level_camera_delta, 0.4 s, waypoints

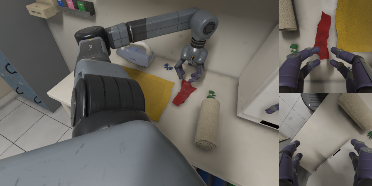R 495 405 200, 0 100 0, -32 0 95, 151, tips 22 -87 176, 22 87 176, -22 87 176, -22 -87 176. L 249 506 562, 0 100 0, -89 0 46, 31, tips 22 25 176, 22 -26 176, -22 -25 176, -22 25 176. Head 71 49. Camera 603, 0 75 66, 100 0 0

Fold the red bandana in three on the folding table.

R500500500 L500487495500502500499t500500500i500500500m500501500r500500500
